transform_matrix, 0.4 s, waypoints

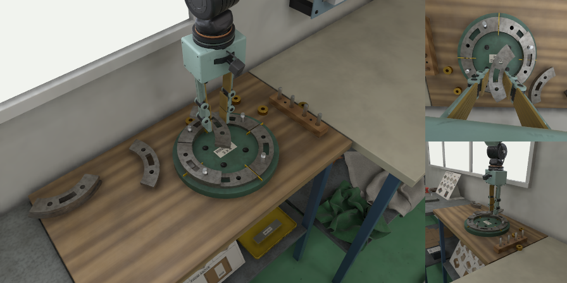R 136 -749 929, 2 -2 -100, 99 -13 2, 41. Base. Camera 554 -224 1585, -41 -53 -74, -76 65 -5
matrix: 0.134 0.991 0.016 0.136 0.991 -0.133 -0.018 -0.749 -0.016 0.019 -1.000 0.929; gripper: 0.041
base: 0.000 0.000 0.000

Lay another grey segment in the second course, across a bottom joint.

matrix: 0.043 0.999 0.006 0.048 0.999 -0.043 -0.003 -0.710 -0.002 0.006 -1.000 0.927; gripper: 0.031
